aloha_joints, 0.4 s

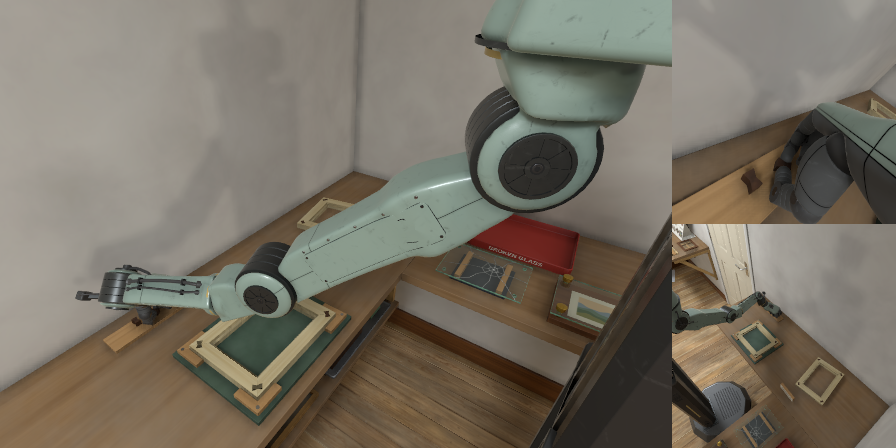R joints -29 45 35 -42 -69 95, 771 243 12, 17 5 -99, 62 -78 7, 0, tips 22 40 128, 25 66 130, 8 52 89, -13 48 79. Torso joints 728. Base. Camera -26 414 720, 57 -62 -54, -73 -68 1
[-0.512, 0.788, 0.608, -0.733, -1.204, 1.660, 0.00, 0.022, 0.040, 0.128, 0.025, 0.066, 0.130, 0.008, 0.052, 0.089, -0.013, 0.048, 0.079, 0.728, 0.000, 0.000, 0.000]

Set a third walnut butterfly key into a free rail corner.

[-0.512, 0.771, 0.680, -0.720, -1.245, 1.621, 0.00, 0.023, 0.045, 0.127, 0.025, 0.063, 0.129, 0.008, 0.051, 0.082, -0.013, 0.048, 0.074, 0.728, 0.000, 0.000, 0.000]
